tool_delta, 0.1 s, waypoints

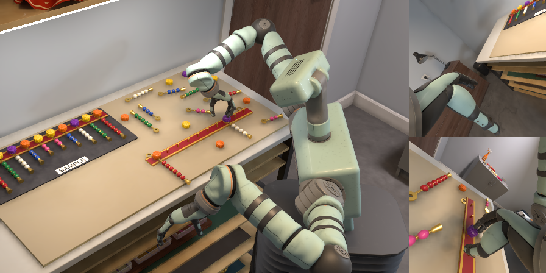R 162 1174 1659, 1 100 0, 97 -1 25, 38, tips 13 14 105, 18 64 105, 3 65 106. L 35 1046 951, 0 100 0, 96 0 27, 81, tips 13 10 103, 18 -89 104, 3 -90 105. Base. Camera 1227, 5 61 79, 100 -9 0

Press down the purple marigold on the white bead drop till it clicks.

R500500505501500499501t500500500i500500500m500500500 L500501500500500501500 B500500500
